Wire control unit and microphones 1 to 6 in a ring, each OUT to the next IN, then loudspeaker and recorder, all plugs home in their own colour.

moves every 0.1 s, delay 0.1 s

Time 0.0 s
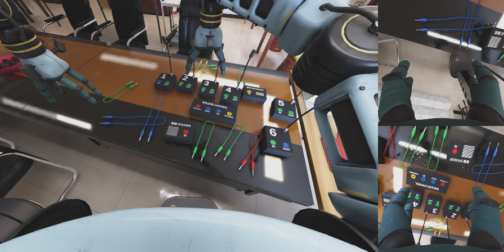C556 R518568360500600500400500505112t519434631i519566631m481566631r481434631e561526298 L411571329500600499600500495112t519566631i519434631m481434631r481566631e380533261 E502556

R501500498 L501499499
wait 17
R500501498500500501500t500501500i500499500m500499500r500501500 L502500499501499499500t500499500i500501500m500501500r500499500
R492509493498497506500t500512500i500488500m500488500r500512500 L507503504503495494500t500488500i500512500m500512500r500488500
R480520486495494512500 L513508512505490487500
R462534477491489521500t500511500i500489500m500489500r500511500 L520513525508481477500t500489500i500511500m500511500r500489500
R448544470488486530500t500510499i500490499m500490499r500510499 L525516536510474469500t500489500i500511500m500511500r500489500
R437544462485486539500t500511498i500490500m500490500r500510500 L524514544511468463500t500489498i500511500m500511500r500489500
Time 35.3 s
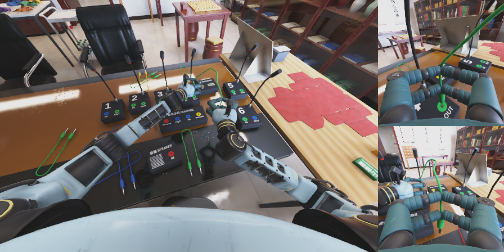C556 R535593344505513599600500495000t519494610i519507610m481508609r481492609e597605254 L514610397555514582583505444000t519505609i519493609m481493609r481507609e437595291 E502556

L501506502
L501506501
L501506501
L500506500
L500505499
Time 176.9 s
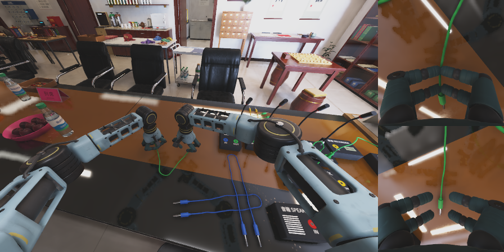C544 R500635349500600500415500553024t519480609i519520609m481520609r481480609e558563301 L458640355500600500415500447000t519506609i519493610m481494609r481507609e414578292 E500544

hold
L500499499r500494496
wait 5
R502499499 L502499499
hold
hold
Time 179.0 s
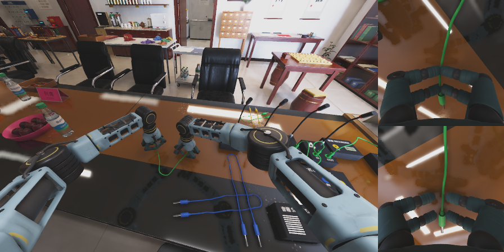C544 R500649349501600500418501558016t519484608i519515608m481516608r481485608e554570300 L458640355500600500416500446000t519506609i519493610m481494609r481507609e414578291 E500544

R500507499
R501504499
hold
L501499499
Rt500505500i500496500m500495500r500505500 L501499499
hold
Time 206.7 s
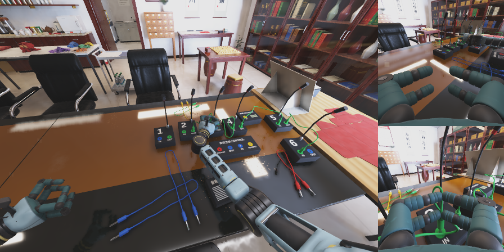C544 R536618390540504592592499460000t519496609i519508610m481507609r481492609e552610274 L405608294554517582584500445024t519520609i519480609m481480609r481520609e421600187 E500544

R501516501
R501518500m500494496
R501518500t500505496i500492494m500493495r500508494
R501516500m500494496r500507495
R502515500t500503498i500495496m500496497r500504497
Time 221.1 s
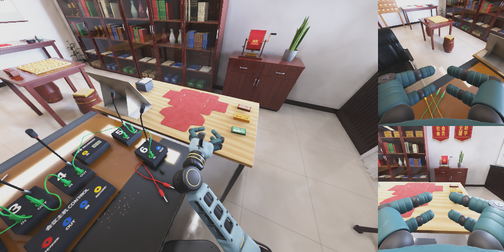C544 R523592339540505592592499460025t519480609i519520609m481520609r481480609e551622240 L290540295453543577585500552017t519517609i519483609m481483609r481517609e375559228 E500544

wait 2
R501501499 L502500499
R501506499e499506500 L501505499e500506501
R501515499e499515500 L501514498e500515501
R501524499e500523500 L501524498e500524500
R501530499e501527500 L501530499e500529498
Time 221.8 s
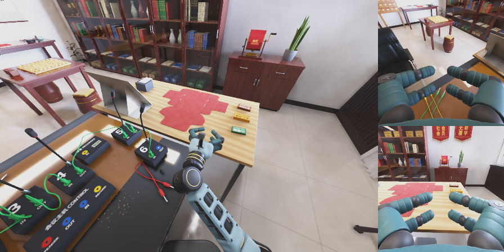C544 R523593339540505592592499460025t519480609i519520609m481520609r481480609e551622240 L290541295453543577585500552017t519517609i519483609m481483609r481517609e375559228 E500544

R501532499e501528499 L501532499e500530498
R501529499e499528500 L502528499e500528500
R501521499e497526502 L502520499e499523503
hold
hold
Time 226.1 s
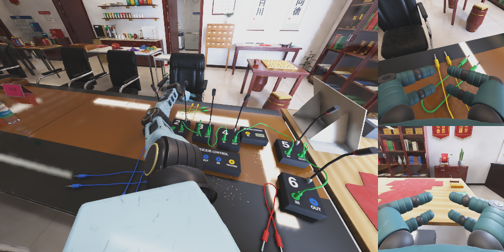C540 R613594230598505480480499402025t519480609i519520609m481520609r481480609e523624182 L505613461541560569586500449017t519517609i519483609m481483609r481517609e471578347 E578540

L506516494506501496500
L503508496
hold
L500500498501500499500
hold
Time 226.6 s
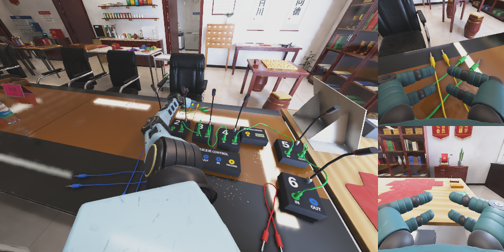C540 R613594230598505480480499402025t519480609i519520609m481520609r481480609e523624182 L507620460544552573586500448017t519517609i519483609m481483609r481517609e470585344 E578540

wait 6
L499498498
hold
hold
hold
L500507501
L500515503
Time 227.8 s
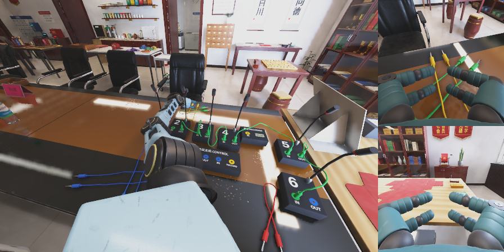C540 R613594230598504480480499402025t519480609i519520609m481520609r481480609e523624182 L507620460544551574586500448017t519517609i519483609m481483609r481517609e470585344 E578540

L500523504
L500526503
L499524501
L499518500
L500513499
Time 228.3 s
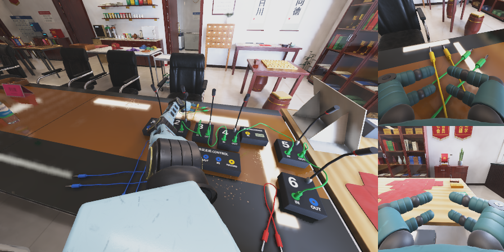C540 R613594230598505480480499402025t519480609i519520609m481520609r481480609e522624182 L507629462544551574586500448017t519517609i519483609m481483609r481517609e476586346 E578540

L500508498
L500504498
hold
hold
Lt500495500i500505500m500505500r500495500
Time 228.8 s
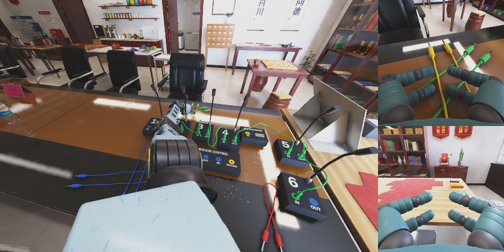C540 R613594230598505480480499402025t519480609i519520609m481520609r481480609e522624182 L507633462544551574586500448017t519517609i519483609m481483609r481517609e480587346 E578540

hold
Lt500495500i500505500m500505500r500495500
Lt500495500i500505500m500505500r500495500
Lt500495500i500505500m500505500r500495500
Lt500495500i500505500m500505500r500495500
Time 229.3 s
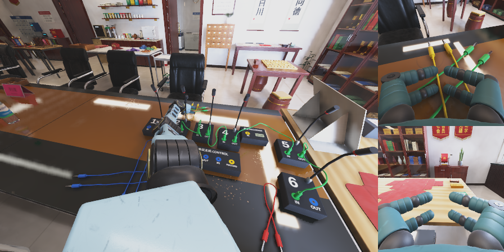C540 R613594230598505480480499402025t519480609i519520609m481520609r481480609e522624183 L507633462544551574586500448007t519511609i519488609m481488609r481512609e480587347 E578540

Lt500495500i500505500m500505500r500495500
Lt500495500i500505500m500505500r500495500
Lt500495500i500505500m500506500r500495500
Lt500494499i500506499m500501499r500499499
hold
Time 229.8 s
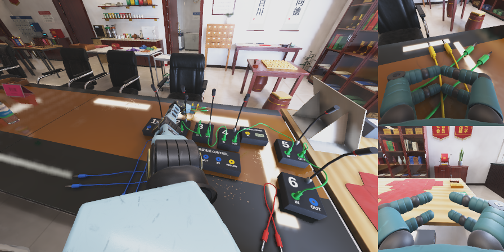C540 R613594230598505480480499402025t519480609i519520609m481520609r481480609e522624183 L507633462544551573586500448000t519505611i519493610m481492611r481508611e480587347 E578540

Lt500497497i500503497m500504497r500496497
Lt500495495i500507494m500508495r500492495
Lt500493493i500512490m500512492r500488492
Lt500491492i500514488m500514489r500486489
Lt500491492
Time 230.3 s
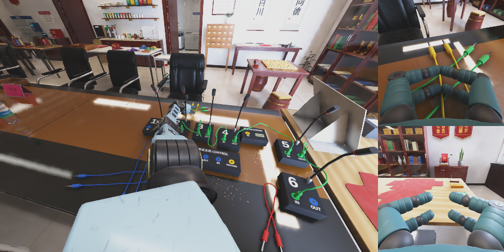C540 R613594230598505480480499402025t519480609i519520609m481520609r481480609e522624183 L507633462544551573586500448000t519504610i519493611m481493610r481507610e480587347 E578540

Lm500514489
hold
hold
hold
hold
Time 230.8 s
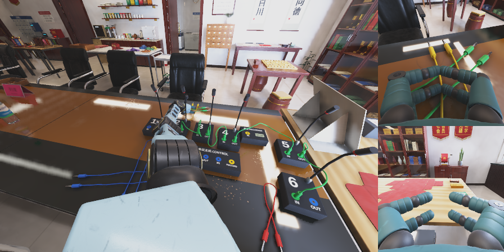C540 R613594230598505480480499402025t519480609i519520609m481520609r481480609e522624183 L507633462544551573586500448000t519503610i519494610m481494610r481506610e480587347 E578540

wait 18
Lt500493493i500512490m500511490r500489490
Lt500500497i500504495m500503495r500496495
Lt500510499i500494498m500493498r500506498
Lt500513500i500489500m500489500r500511500
Lm500488501r500512501
Li500493501m500492501r500510501
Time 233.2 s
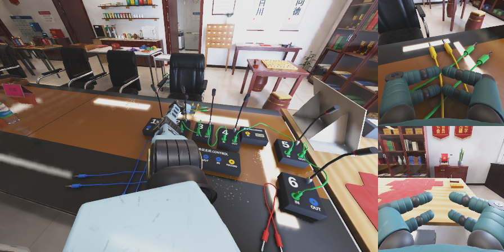C540 R613594230598505480480499402025t519480609i519520609m481520609r481480609e523624182 L507633462544551573586500448005t519511609i519490608m481490608r481510608e480587347 E578540

Lm500497500r500507500
Lr500504500
Lr500501500
Lr500498500
Lr500497500
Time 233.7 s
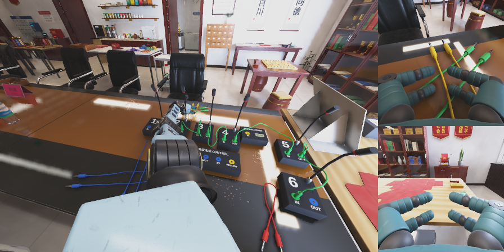C540 R613594230598505480480499402025t519480609i519520609m481520609r481480609e523624182 L507633462544551573586500448018t519517609i519483609m481483609r481520609e480587347 E578540

hold
hold
hold
hold
L499500498
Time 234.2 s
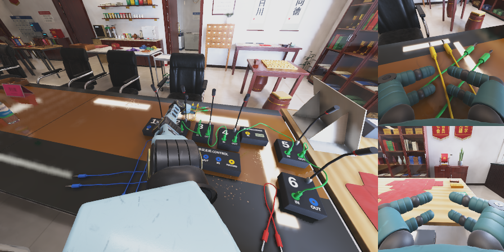C540 R613594230598505480480499402025t519480609i519520609m481520609r481480609e522624182 L507633462544551574586500448018t519517609i519483609m481483609r481517609e480587347 E578540

hold
L500501498
hold
L500501498
L499502499
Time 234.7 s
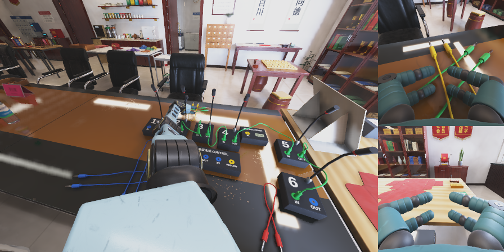C540 R613594230598505480480499402025t519480609i519520609m481520609r481480609e523624183 L507633462544551574586500448018t519517609i519483609m481483609r481517609e480587347 E578540

L500499499
hold
hold
L499499498r500499501
hold
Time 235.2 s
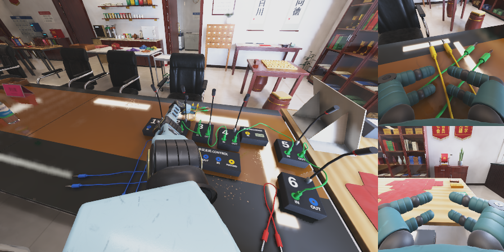C540 R613594230598504480480499402025t519480609i519520609m481520609r481480609e523624183 L507633462544552573586500448018t519517609i519483609m481483609r481517609e480586347 E578540

hold
hold
L501501498
L503503497
hold
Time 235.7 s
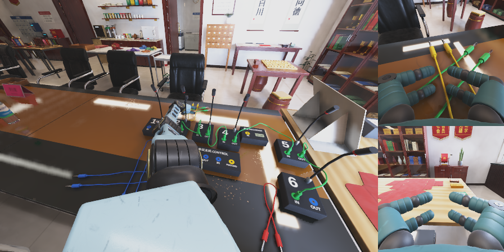C540 R613594230598505480480499402025t519480609i519520609m481520609r481480609e523624183 L508633462544551573586500448018t519517609i519483609m481483609r481516609e480587347 E578540

L502503497r500501501
Lr500502501
Lt500495500i500505500m500505501r500496501
L500503498
Lt500495500i500505500r500496501
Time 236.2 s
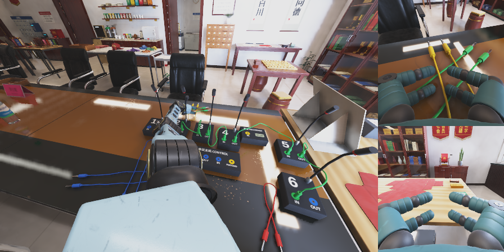C540 R613594231598504480480499402025t519480609i519520609m481520609r481480609e523624183 L508633462544551574586500448014t519515609i519485609m481484609r481514609e480587347 E578540

Lt500495500i500505500m500505500r500495500
Lt500495500i500505500m500505500r500495500
Lt500495500i500505500m500505500r500495500
Lt500495500i500505500m500505501r500495501
Lt500495500i500505500m500505501r500495501
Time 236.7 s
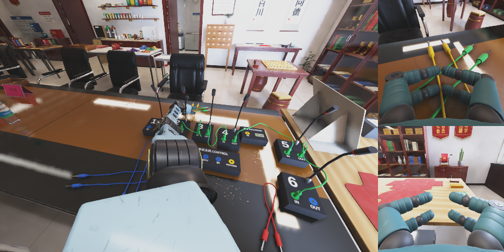C540 R613594231598504480480499402025t519480609i519520609m481520609r481480609e523624183 L508633462544551573586500448000t519507609i519492609m481490609r481508609e480587347 E578540

Lt500495500i500505500m500505500r500495500
Lt500494499i500506499m500500499r500500499
Li500507498m500500499
Lt500497497i500505496m500505497r500495497
Lt500494494i500510491m500509495r500491495
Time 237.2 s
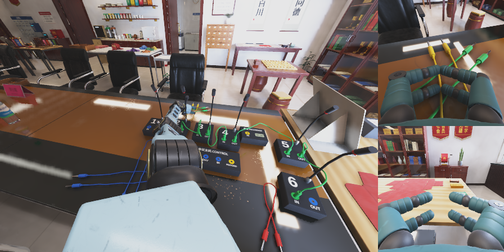C540 R613594231598504480480499402025t519480609i519520609m481520609r481480609e523624183 L508633462544551573586500448000t519504611i519493612m481491609r481508609e480587347 E578540

Lt500492492i500514488m500513492r500487492
Lt500491492i500514488m500513491r500487491
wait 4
L499500499
L499496498
L499490499
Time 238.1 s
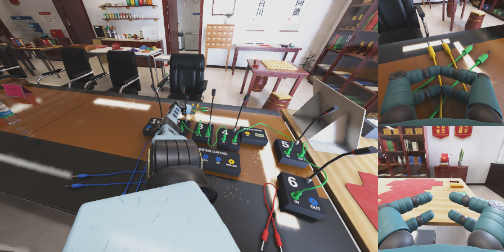C540 R613594231598505480480499402025t519480609i519520609m481520609r481480609e523624183 L508633462544551573586500448000t519504610i519494611m481493609r481506609e480587347 E578540

L499485498
L500480498
L500480497
L500485498
hold
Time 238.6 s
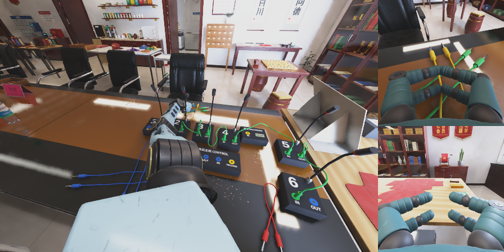C540 R613594230598504480480499402025t519480609i519520609m481520609r481480609e523624182 L508628461544551573586500448000t519504610i519494611m481493609r481506609e476587345 E578540

hold
hold
hold
hold
hold
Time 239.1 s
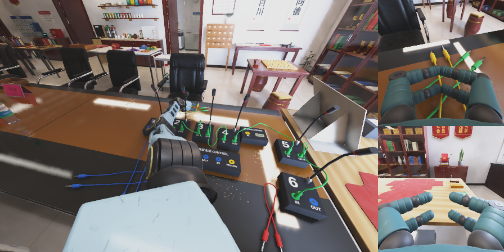C540 R613594230598505480480499402025t519480609i519520609m481520609r481480609e523624182 L508626461544551574586500448000t519504610i519494611m481493609r481506609e475586345 E578540

hold
hold
hold
hold
hold
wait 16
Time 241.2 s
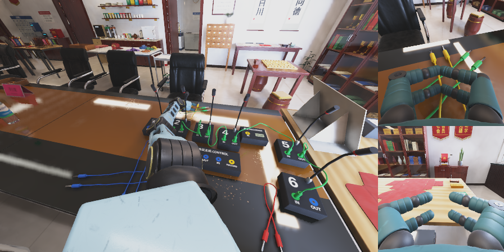C540 R613594230598505480480499402025t519480609i519520609m481520609r481480609e523624182 L508626461544551574586500448000t519504610i519494611m481493609r481506609e475586345 E578540

hold
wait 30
L500498498 B499500500
L501498498 B497501499
L502498497 B495502498
L502499497 B494503498
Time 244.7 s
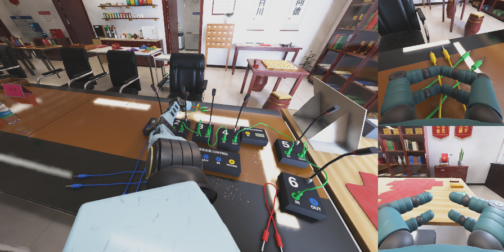C540 R613594230598505480480499402025t519480609i519520609m481520609r481480609e522624182 L508626461544551574586500448000t519504610i519494611m481493609r481506609e474586345 E578540

L504499497500499500500 B492504497
L505499497 B491504497
L506498496 B489504496
L506498495500499500500 B488505496
L507498495 B487506495
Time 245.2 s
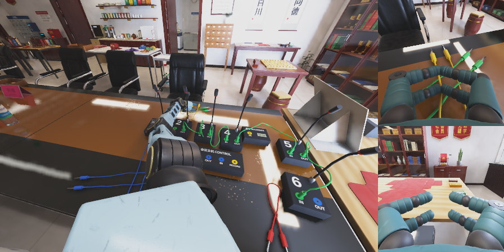C540 R613594230598505480480499402025t519480609i519520609m481520609r481480609e522624182 L510627460543552574586500449000t519504610i519494611m481493609r481506609e474587345 E578540

L507499496500499500500 B487506495
L508499496500499500500 B486506495
L509498495 B485506495
L509498495501498500500 B485507495
L509498495 B485507495
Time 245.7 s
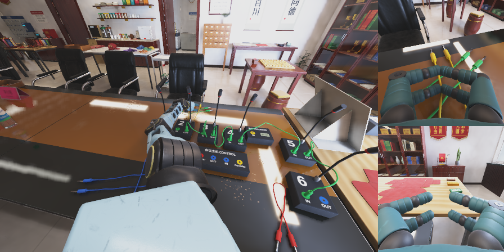C540 R613594230598505480480499402025t519480609i519520609m481520609r481480609e522624182 L513626459542552574587500450000t519504610i519494611m481493609r481506609e473587344 E578540

L509499496 B485506495
L509499496500499499500 B485506495
L508497495 B486506495
L508498496500498500500 B487506495
L508499496 B488505495
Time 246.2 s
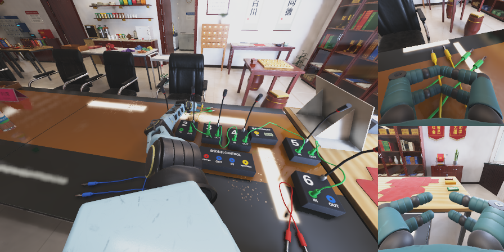C540 R613594230598504480480499402025t519480609i519520609m481520609r481480609e523624183 L517626458541551576588500452000t519504610i519494611m481493609r481506609e472588344 E578540

L508499496 B489505496
L506498496500499500500 B490504497
L505498497 B492504497
L504498497 B493503497
L504499498 B495502498
